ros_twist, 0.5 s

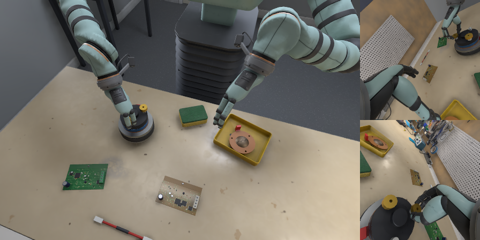R 574 -141 862, -1 -1 -100, 70 72 -1, 17, tips 13 24 104, 18 54 105, 3 53 105. L 514 131 953, 1 0 -100, -93 35 -1, 81, tips 13 16 100, 18 -95 101, 3 -95 102. Base. Camera 851 103 1353, -54 -17 -82, -32 95 2

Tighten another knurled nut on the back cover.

right_twist: {linear: {x: 0.000, y: -0.001, z: 0.002}, angular: {x: 0.01, y: 0.00, z: -0.32}}
right_gripper: {position: 0.002}
right_thumb: {thumb_x: 0.000, thumb_y: 0.000, thumb_z: 0.000}
right_index: {index_x: 0.000, index_y: 0.000, index_z: 0.000}
right_middle: {middle_x: 0.000, middle_y: 0.000, middle_z: 0.000}
left_twist: {linear: {x: -0.001, y: 0.000, z: 0.000}, angular: {x: 0.00, y: 0.00, z: 0.00}}
left_gripper: {position: 0.080}
left_thumb: {thumb_x: 0.000, thumb_y: 0.000, thumb_z: 0.000}
left_index: {index_x: 0.000, index_y: 0.000, index_z: 0.000}
left_middle: {middle_x: 0.000, middle_y: 0.000, middle_z: 0.000}
cmd_vel: {linear: {x: 0.000, y: 0.000}, angular: {z: 0.000}}
